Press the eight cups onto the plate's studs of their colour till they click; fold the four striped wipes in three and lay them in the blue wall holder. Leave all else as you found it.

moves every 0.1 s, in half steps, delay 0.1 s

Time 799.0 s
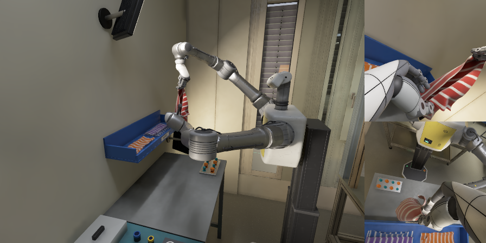C516 R495539588463585538559553439000t517543635i524554636m507553636r489552632e575512599 L493581559550521584586500449030t515472634i525426635m507426635r489426632e521572421

R508500499500532500500t503524490 L506498504500496500500
R509498501500532500500t503524490
R509498501498534501500t503524490 L505498503502496499500
R509498501498534501500t503524490
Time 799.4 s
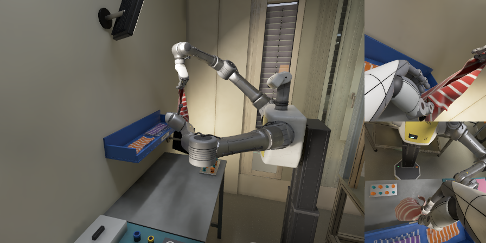C516 R496539588474585545543553427000t517543635i524554636m507552636r489552632e575512598 L493581559548521585587500451030t515472634i525426635m507426635r489426632e521577421

R509500501500532500500t503524490 L503500503500496500500
R509500501500532500500t503524490 L503498503501496502500
R507498502500534500500t503524490 L503498503500496500500
R507498502498534501500t503524490e495500485 L503498503500496500500
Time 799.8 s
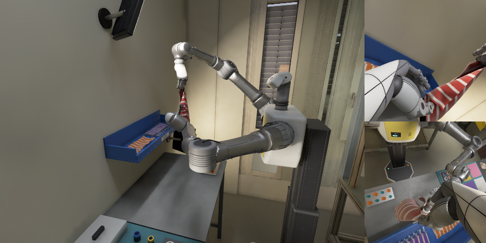C516 R498539588485585550524552418000t517543635i524555636m507552636r489552632e575512597 L493581560545520587589500454030t515472634i525426635m507426635r489426632e521582421

R507498502498532501500t503524490 L503498503502496499500
R509498501501532502500t503524490 L503498503502496499500
R509500501500532500500t503524490 L503496503500496500500
R509500501500534500500t503524490 L502498506500496500500
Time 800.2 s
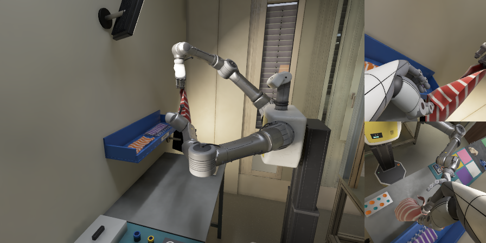C516 R499539588497585552504552415000t517543635i524555636m507552636r489552632e576511596 L492581560543520588590500456030t515472634i525426635m507426635r489426632e521587421

R507500502498534501500t503524490
R508498504499534503500t503524490 L501498504500496500500
R508498504500532500500t503524490 L501498504500496500500
R509498503500532500500t503524490e496500489 L504498505500496500500
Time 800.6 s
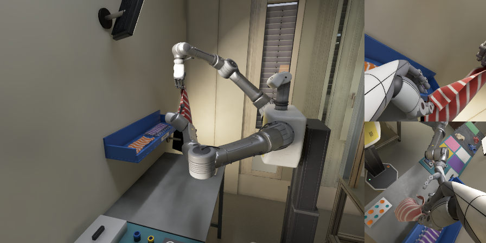C516 R500539588510586551483552416000t517543635i524555636m507552636r489552632e576510597 L491581561540520589591500459030t515472634i525426635m507426635r489426632e520589422

R507500502498532501500t503524490 L504498505500496500500
R507498502499534503500t503524490 L503498503502496499500
R508500504501534502500t503524490 L501498504502496499500
R508500506500534500500t503524490 L502498506
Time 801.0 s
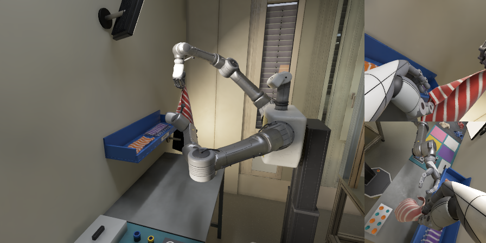C516 R501539588522586546464551422000t517544635i524555636m507552636r489552632e577509596 L491581561538519591592500461030t515472634i525426635m507426635r489426632e520593423

R508498504500532500500t503524490 L502496506501496502500
R508498504498532501500t503524490 L500496506
R509498503501534502500t503524490e503496495 L499498504500496500500
R509500503501534502500t503524490e502494493 L502498506500496500500
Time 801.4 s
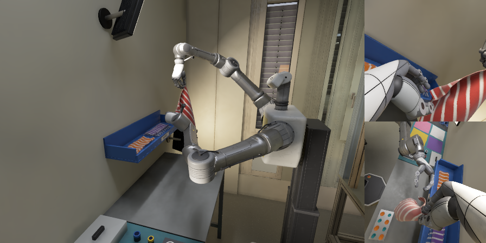C516 R502539589532586540446551433000t517544635i524555636m507552636r489552632e579508597 L490580562536519591593501463030t515472634i525426635m507426635r489426631e520595424

R509498503500532500500t503524490e500498494 L504498505500496500500
R509498503498532501500t503524490e499500498 L502496506500496500500
R508498506499534503500t503524490e502498499 L499496504502496499500
R508500506501534502500t503524490e502498499 L500498506502496499500
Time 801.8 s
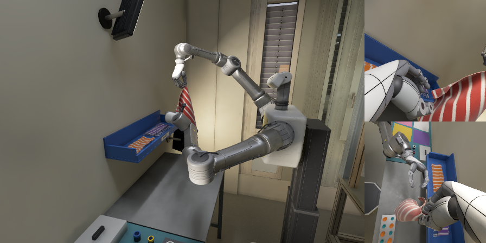C516 R503539589541586531432551448000t517544635i524555636m507551636r489552632e581506597 L490580563533519592594500466030t515472634i525426635m507426635r489426632e520597426

R508498506500532500500t503524490e499502504 L500498506500496500500
R509498503500532500500t503524490e497504511 L500496506500496500500
R509500503501534502500t503524490e499504511 L499496504500496500500
R510500505501534502500t503524490e502502506 L500498506500496500500
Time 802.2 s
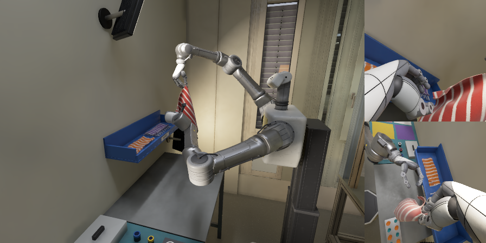C516 R504539589547586521421551466000t517544635i524555636m507551636r489552632e583504599 L489580564531518593595500469030t515472634i525426635m507426635r489426632e520599427

R510498505498534501500t503524490e502498499 L500498506500496500500
R509498503498532501500t503524490e501498502 L500496506
R509498503500532500500t503524490e499504511 L500496506500496500500
R508498506501534502500t503524490e499504511 L500498506
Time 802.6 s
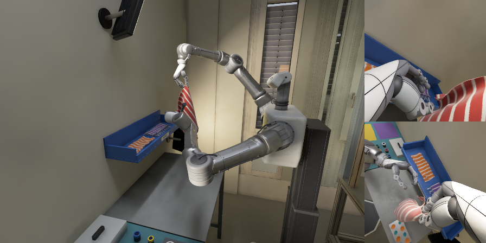C516 R505539589550586508415550485000t517544635i524555636m507551636r489552632e586503600 L488580565529518594596500471030t515472634i525426635m507426635r489426632e519601429

R509500508501534502500t503524490 L498498507500496500500
R510498505500534500500t503524490 L498496507502496499500
R511498503500532500500t503524490 L497496505502496499500
R509498503501530502500t503524490 L499496504500496500500
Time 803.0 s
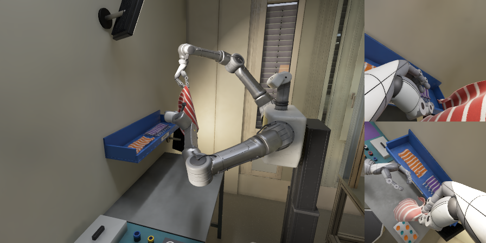C516 R506539590550586496414550506000t517544635i524555636m507551636r489552632e588502602 L487579566526517595596500474030t515472634i525426635m507426635r489426632e519603431

R509498503501526502500t503524490e499504509 L499496504
R509498503500522500500t503524490e495508510 L502496506501498502500
R508500504500516500500t503524490e493506504
R504500501500510500500t503524490 L501498504500498500500
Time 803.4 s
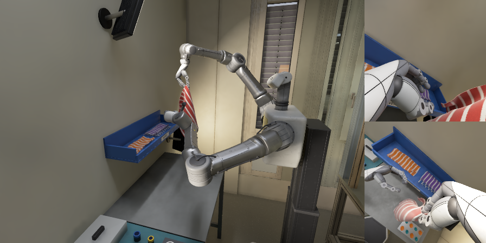C516 R507539590548587488416550522000t517544635i524555636m507551636r489552632e590501604 L486579567524517595597500475030t515472634i525426635m507426635r489426631e518604433

Rt503524490
Rt503524490
Rt503524490
Rt503524490
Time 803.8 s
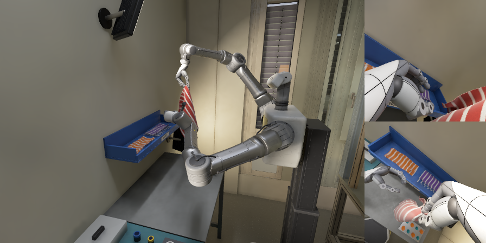C516 R507539589548587486417550524000t517544635i524555636m507551636r489552632e591501604 L486579567523517596597500476030t515472634i525426635m507426635r489426632e518604433

Rt503524490
R505500503t503524490
R506500506t503524490
Rt503524490
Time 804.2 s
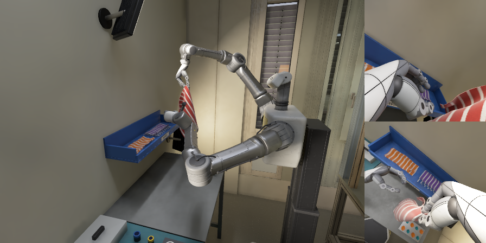C516 R507539590548587486417550524000t517544635i524555636m507551636r489552632e591501604 L486579567524517596597500476030t515472634i525426635m507426635r489426631e518604433

Rt503524490
Rt503524490
Rt503524490
Rt503524490
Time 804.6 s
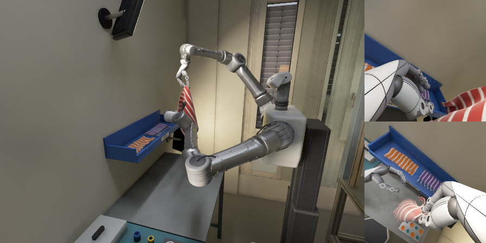C516 R507539590548587486417550524000t517544635i524555636m507551636r489552632e591501605 L486579567524517596597500476030t515472634i525426635m507426635r489426632e518604433

Rt503524490
Rt503524490
Rt503524490
Rt503524490
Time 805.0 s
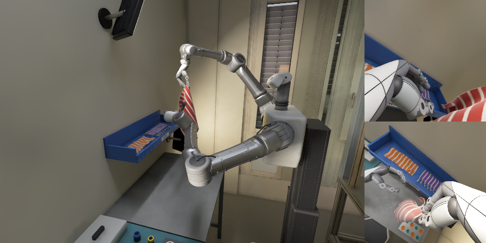C516 R507539590548587486417550524000t517544635i524555636m507551636r489552632e591501605 L486579567524517596597500476030t515472634i525426635m507426635r489426631e518604433

Rt503524490
Rt503524490
Rt503524490
Rt503524490
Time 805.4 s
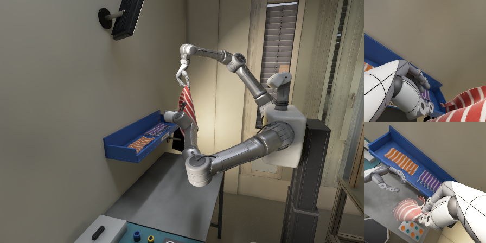C516 R507539590548587486417550524000t517544635i524555636m507551636r489552632e591501605 L486579567524517596597500476030t515472634i525426635m507426635r489426632e518604433

Rt503524490
Rt503524490
Rt503524490
Rt503524490
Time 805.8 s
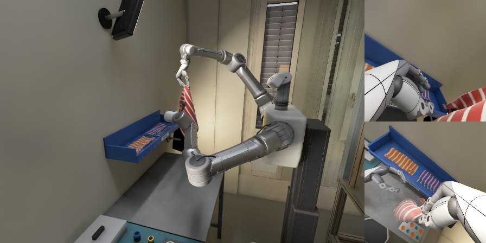C516 R507539590548587486417550524000t517544635i524555636m507551636r489552632e591501605 L486579567524517596597500476030t515472634i525426635m507426635r489426632e518604433

Rt503524490
Rt503524490
Rt503524490
Rt503524490
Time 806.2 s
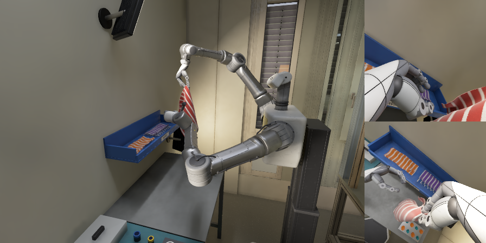C516 R507539590548587486417550524000t517544635i524555636m507551636r489552632e591501605 L486579567524517596597500476030t515472634i525426635m507426635r489426632e518604433

Rt503524490
Rt503524490
Rt503524490
Rt503524490
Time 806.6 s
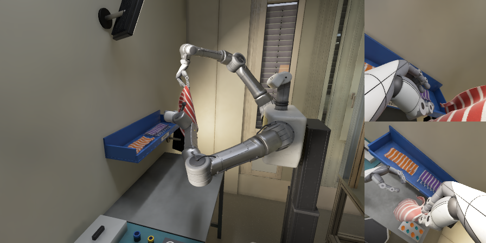C516 R507539590548587486417550524000t517544635i524555636m507551636r489552632e591501605 L486579567524517596597500476030t515472634i525426635m507426635r489426632e518604433

Rt503524490
Rt503524490 L506498504t500502500i500499500m500499500r500498500
Rt503524490 L508498516
Rt503524490 L508498531500502500500
Rt503524490 L511498547500504500500
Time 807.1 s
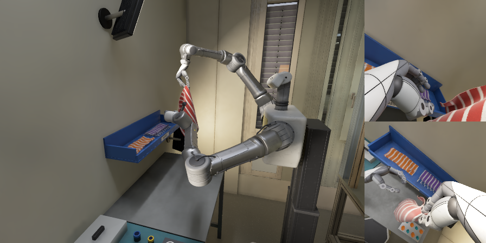C516 R507539590548587486417550524000t517544635i524555636m507551636r489552632e591501605 L486579568524517596597500476032t515474634i525425635m507425635r489424632e518605434

Rt503524490 L512498555500504500500
Rt503524490 L515496556500504500500e487500551
Rt503524490 L515498550e489500550
Rt503524490 L514500542e494506544
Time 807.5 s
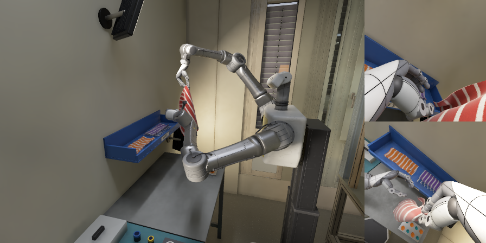C516 R507539590548587486417550524000t517544635i524555636m507551636r489552632e591501605 L488579579527517595596500473033t514474634i525425635m507425635r489424632e516605444

Rt503524490 L514500535501500502500e496510539
Rt503524490 L513502534
Rt503524490 L513504532
Rt503524490 L511502528
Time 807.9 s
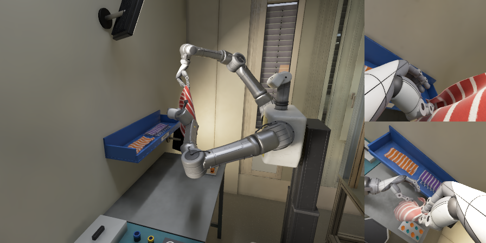C516 R507539590548587486417550524000t517544635i524555636m507551636r489552632e591501605 L490579587527517595596500472033t514474634i525425635m507425635r489424632e514607452

Rt503524490 L510502524
Rt503524490 L510500518
Rt503524490 L508500510
Rt503524490
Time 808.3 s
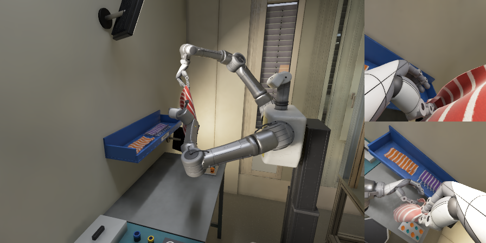C516 R507539590548587486417550524000t517544635i524555636m507551636r489552632e591501605 L492580592527517595596500472033t514474634i525425635m507425635r489424632e514608457

Rt503524490 L503500501
Rt503524490
Rt503524490
Rt503524490
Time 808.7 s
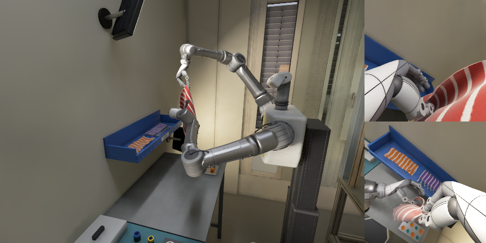C516 R507539590548587486417550524000t517544635i524555636m507551636r489552632e591501605 L492580593527517595596500473033t514474634i525425635m507425635r489424632e514609458

Rt503524490
Rt503524490 L501498497
Rt503524490 L501496496
Rt503524490
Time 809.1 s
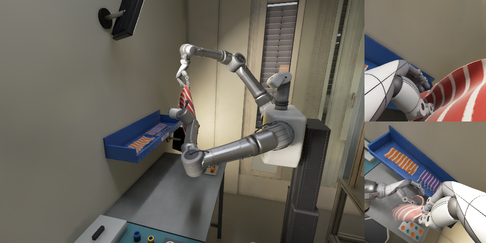C516 R507539590548587486417550524000t517544635i524555636m507551636r489552632e591501605 L492580593527517595596500473033t514474634i525425635m507425635r489424632e514609458

Rt503524490 L504498499
Rt503524490
Rt503524490
Rt503524490
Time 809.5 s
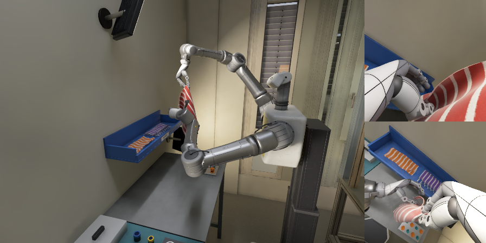C516 R507539590548587486417550524000t517544635i524555636m507551636r489552632e591501605 L492580592527517595596500473033t514474634i525425635m507425635r489424632e514609458

Rt503524490
Rt503524490
Rt503524490
Rt503524490
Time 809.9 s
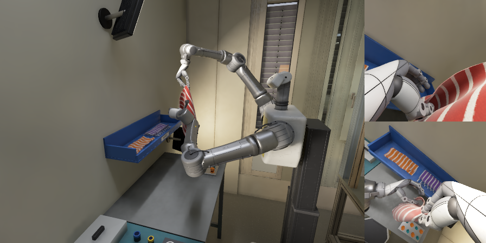C516 R507539590548587486417550524000t517544635i524555636m507551636r489552632e591501605 L492580592527517595596500473033t514474634i525425635m507425635r489424632e514609458

Rt503524490
Rt503524490
Rt503524490
Rt503524490
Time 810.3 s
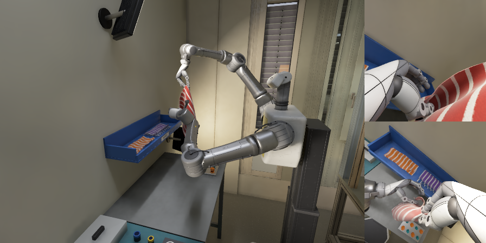C516 R507539590548587486417550524000t517544635i524555636m507551636r489552632e591501605 L492580592527517595596500473033t514474634i525425635m507425635r489424632e514609458

Rt503524490
Rt503524490
Rt503524490
Rt503524490
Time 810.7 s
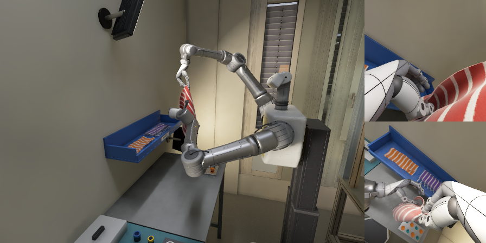C516 R507539590548587486417550524000t517544635i524555636m507551636r489552632e591501605 L492580592527517595596500473033t514474634i525425635m507425635r489424632e514609458

Rt503524490
Rt503524490
Rt503524490
Rt503524490
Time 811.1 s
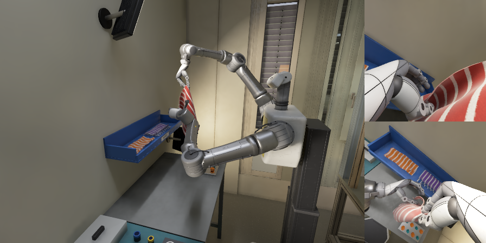C516 R507539590548587486417550524000t517544635i524555636m507551636r489552632e591501605 L492580592527517595596500473033t514474634i525425635m507425635r489424632e514609458

Rt503524490
Rt503524490 Lt500498500i500503500m500503500r500503500
Rt503524490 Lt501495500i500505500m500505500r500506500
Rt503524490 Li500505500m500505500
Rt503524490 Lt501496500i500505500m500505500r500506500
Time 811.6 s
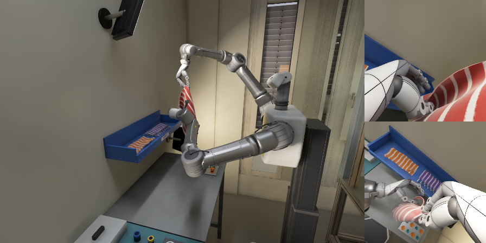C516 R507539590548587486417550524000t517544635i524555636m507551636r489552632e591501605 L492580592527517595596500473026t515471634i525429635m507428635r489428632e514609458

Rt503524490 Lt500497500i500505500m500505500r500506500
Rt503524490 Lt500497500i500505500m500505500r500506500
Rt503524490 Lt501497500i500505500m500505500r500506500
Rt503524490 Lt501496500i500505500m500505500r500506500
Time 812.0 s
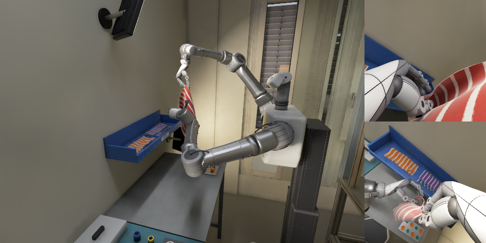C516 R507539590548587486417550524000t517544635i524555636m507551636r489552632e591501605 L492580592527517595596500473016t516467634i525435636m507435635r489435632e514609458

Rt503524490 Li500505500m500505500r500506500
Rt503524490 Lt501496501i500506500m500505500r500506500
Rt503524490 Lt501496501i500506500m500506500r500506500
Rt503524490 Lt501495500i500506500m500506500r500506500
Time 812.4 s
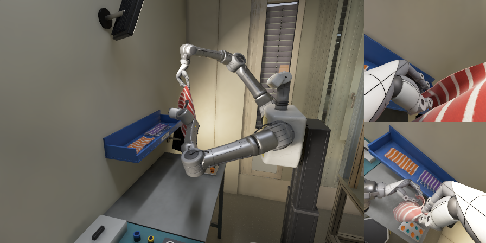C516 R507539590548587486417550524000t517544635i524555636m507551636r489552632e591501605 L492580592527517595596500473006t516463635i525441636m507441636r489443632e514609458

Rt503524490 Lt501494500i500506499m500506500r500505499
Rt503524490 Lt501494500i500505499m500505500
Rt503524490 Lt501493499m500504499
Rt503524490 Lt501493499i499502499m500503499
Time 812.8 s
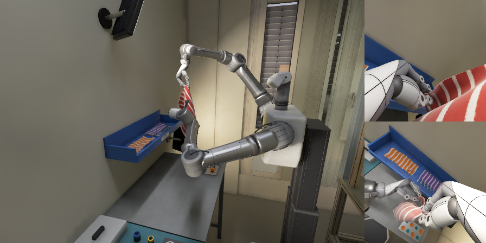C516 R507539590548587486417550524000t517544635i524555636m507551636r489552632e591501605 L492580592527517595596500473000t517460636i526446636m507446637r489449631e514609458

Rt503524490 Lt502487496i498506498m499506497
Rt503524490 Lt503479493i497510496m499508496
Rt503524490 Lt503472489i497513494m499510495
Rt503524490 Lt503473489
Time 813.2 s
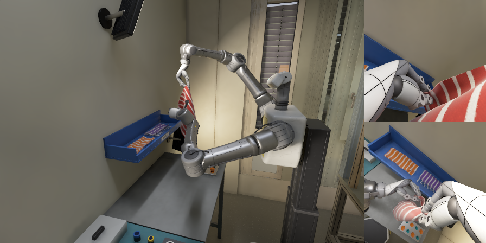C516 R507539590548587486417550524000t517544635i524555636m507551636r489552632e591501605 L492580592527517595596500473000t517459636i525447635m507446637r489449631e514609458

Rt503524490 Lt503473489
Rt503524490 Lt503474490i494511495
Rt503524490 Lt503474490
Rt503524490 Lt503474490
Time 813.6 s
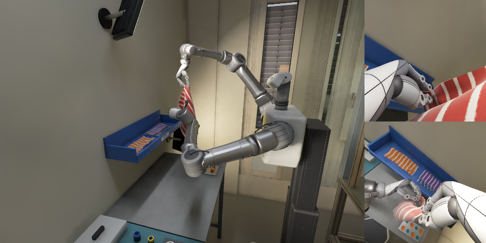C516 R507539590548587486417550524000t517544635i524555636m507551636r489552632e591501605 L492580592527517595596500473000t517458635i528448635m507446637r489449631e514609458

Rt503524490 Lt503474490
Rt503524490 Lt503474490
Rt503524490 Lt503474490
Rt503524490 Lt503474490
Rt503524490 Lt503474490
Rt503524490 Lt503474490
Rt503524490 Lt503474490
Rt503524490 Lt503474490
R505496503501500502500t503524490 L503496495498500501500t503474490
R509494508500498506500t503524490 L501492489493500504500t503474490
R509492509502496512500t503524490 L500486481488498508500t503474490
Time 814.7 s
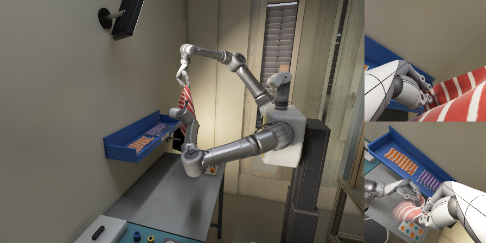C516 R507539591547587486416549524000t517544635i524555636m507551636r489552632e591501605 L492580592527518595596500473000t517458636i528448635m507446637r489449631e514608458

R511488507503496516500t503524490 L499480473484498509500t503474490
R509486503503498516500t503524490 L497476467482498510500t503474490
R508488499503496516500t503524490 L494476464483498512500t503474490e492428465
R506488498503496516500t503524490 L494476464483498512500t503474490
